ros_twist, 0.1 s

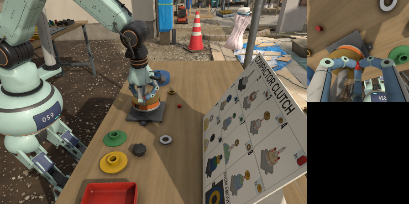R 510 78 82, -2 9 -100, -66 -75 -5, 10, tips 0 -12 132, 11 6 133, -12 7 133. Base. Camera 838 -500 480, -38 76 -52, 91 41 -6

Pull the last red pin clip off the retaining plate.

twist: {linear: {x: 0.000, y: 0.000, z: 0.000}, angular: {x: 0.00, y: 0.00, z: 0.00}}
gripper: {position: 0.000}
thumb: {thumb_x: 0.000, thumb_y: -0.026, thumb_z: 0.026}
index: {index_x: 0.030, index_y: 0.020, index_z: 0.046}
middle: {middle_x: -0.031, middle_y: 0.016, middle_z: 0.047}
cmd_vel: {linear: {x: 0.000, y: 0.000}, angular: {z: 0.00}}
